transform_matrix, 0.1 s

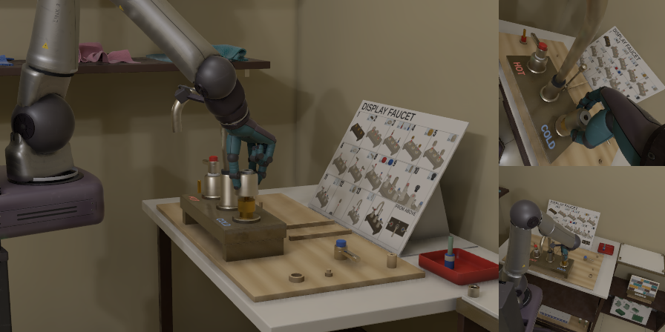R 401 -175 159, 0 0 -100, 94 34 0, 38, tips 15 18 124, 24 71 125, 7 72 125, -10 43 56, -22 42 51. Base. Camera -380 -1370 479, 54 82 -20, 84 -55 0
matrix: -0.343 0.939 0.000 0.401 0.939 0.343 -0.003 -0.175 -0.003 -0.001 -1.000 0.159; gripper: 0.038; thumb: 0.015 0.018 0.124; index: 0.024 0.071 0.125; middle: 0.007 0.072 0.125; ring: -0.010 0.043 0.056; little: -0.022 0.042 0.051
base: 0.000 0.000 0.000

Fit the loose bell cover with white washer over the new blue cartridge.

matrix: -0.343 0.939 0.000 0.401 0.939 0.343 -0.003 -0.175 -0.003 -0.001 -1.000 0.157; gripper: 0.024; thumb: 0.017 0.037 0.120; index: 0.023 0.061 0.123; middle: 0.006 0.062 0.122; ring: -0.011 0.044 0.055; little: -0.021 0.042 0.051
